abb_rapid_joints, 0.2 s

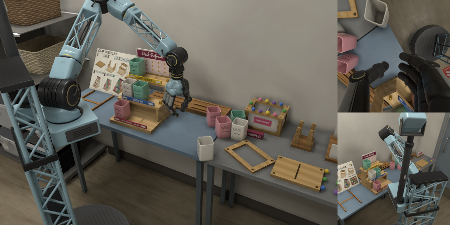R joints -41 49 -71 122 59 56 122, 580 -123 221, 0 0 -100, -99 12 -1, 25, tips 0 -25 176, 30 22 178, 0 23 178, -30 23 178. Torso joints 599. Base. Camera -137 -1249 1020, 43 74 -52, 85 -52 -3
MoveAbsJ [-40.6,48.7,-71.1,122.4,59.2,55.7,122.2], vmax, fine, tool0;
g_MoveTo 25.0;
Set_thumb [0.0,-25.3,175.8];
Set_index [30.3,22.4,177.6];
Set_middle [0.0,23.1,178.0];
Set_ring [-30.3,22.9,178.0];
Set_torso [598.6];
Set_base [0.0,0.0,0.0];

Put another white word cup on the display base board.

MoveAbsJ [-33.4,51.3,-69.5,119.3,60.3,56.4,123.6], vmax, fine, tool0;
g_MoveTo 24.6;
Set_thumb [0.0,-24.8,175.9];
Set_index [30.3,21.7,177.6];
Set_middle [0.0,22.6,177.9];
Set_ring [-30.3,22.4,178.1];
